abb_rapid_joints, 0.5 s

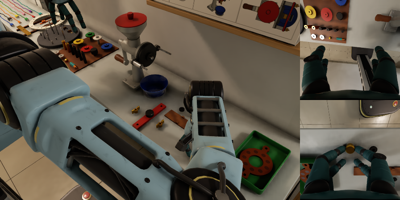R joints -9 76 -14 120 -114 77 129, 349 -364 16, 0 0 -100, 10 99 0, 20, tips 19 -17 131, 19 19 131, -19 17 131, -19 -18 130. L joints 90 65 -80 117 95 -99 142, 417 252 223, 0 0 -100, 0 -100 0, 112, tips 19 66 131, 19 -66 131, -19 -66 131, -19 66 131. Torso joints 702. Base. Camera -2 -539 595, 52 51 -69, 64 -76 -8
T_ROB_R: MoveAbsJ [-9.3,76.3,-13.9,119.6,-114.1,77.1,128.7], vmax, fine, tool0;
T_ROB_R: g_MoveTo 19.6;
T_ROB_R: Set_thumb [18.8,-17.3,130.8];
T_ROB_R: Set_index [18.6,18.5,130.9];
T_ROB_R: Set_middle [-18.6,17.4,130.7];
T_ROB_R: Set_ring [-18.6,-18.3,130.4];
T_ROB_L: MoveAbsJ [90.1,65.3,-80.3,117.4,94.7,-98.7,142.5], vmax, fine, tool0;
T_ROB_L: g_MoveTo 111.7;
T_ROB_L: Set_thumb [18.6,66.1,131.0];
T_ROB_L: Set_index [18.6,-66.1,131.0];
T_ROB_L: Set_middle [-18.6,-66.1,131.0];
T_ROB_L: Set_ring [-18.6,66.1,131.0];
Set_torso [702.4];
Set_base [0.0,0.0,0.0];

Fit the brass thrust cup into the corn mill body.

T_ROB_R: g_MoveTo 21.2;
T_ROB_R: Set_thumb [18.8,-18.1,130.9];
T_ROB_R: Set_index [18.6,19.4,131.0];
T_ROB_R: Set_middle [-18.6,10.1,131.2];
T_ROB_R: Set_ring [-18.6,-12.4,131.0];
Set_base [0.0,0.1,0.0];
